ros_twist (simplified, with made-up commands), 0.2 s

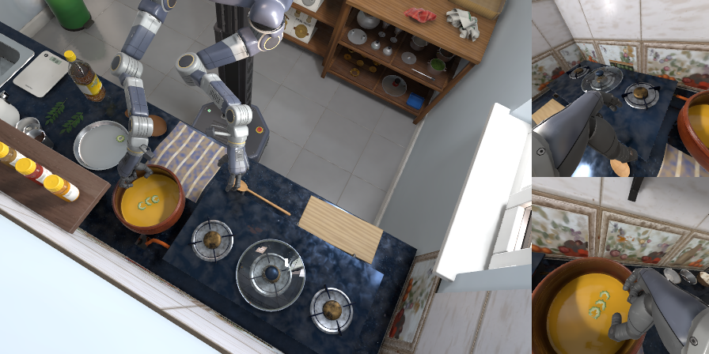R 709 -28 174, 16 30 -94, 84 -55 -3, 29, tips 16 16 107, 16 78 107, 6 44 73, -10 39 64, -21 40 57. L 587 267 252, 29 -29 -91, -71 -70 0, 86, tips 15 4 124, 24 -97 125, 6 -97 126, -10 -40 66, -21 -39 59. Base. Camera 958 484 1386, -35 -7 -93, -37 93 7

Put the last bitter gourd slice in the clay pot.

right_twist: {linear: {x: -0.103, y: -0.156, z: 0.016}, angular: {x: -0.06, y: 0.24, z: -1.01}}
right_gripper: {position: 0.029}
right_thumb: {thumb_x: 0.000, thumb_y: 0.000, thumb_z: 0.000}
right_index: {index_x: 0.000, index_y: 0.000, index_z: 0.000}
right_middle: {middle_x: 0.000, middle_y: 0.000, middle_z: 0.000}
right_ring: {ring_x: 0.000, ring_y: 0.000, ring_z: 0.000}
right_little: {little_x: 0.000, little_y: 0.000, little_z: 0.000}
left_twist: {linear: {x: 0.001, y: 0.002, z: -0.001}, angular: {x: 0.00, y: 0.00, z: 0.00}}
left_gripper: {position: 0.086}
left_thumb: {thumb_x: 0.000, thumb_y: 0.000, thumb_z: 0.000}
left_index: {index_x: 0.000, index_y: 0.000, index_z: 0.000}
left_middle: {middle_x: 0.000, middle_y: 0.000, middle_z: 0.000}
left_ring: {ring_x: 0.000, ring_y: 0.000, ring_z: 0.000}
left_little: {little_x: 0.000, little_y: 0.000, little_z: 0.000}
cmd_vel: {linear: {x: 0.000, y: 0.000}, angular: {z: 0.00}}
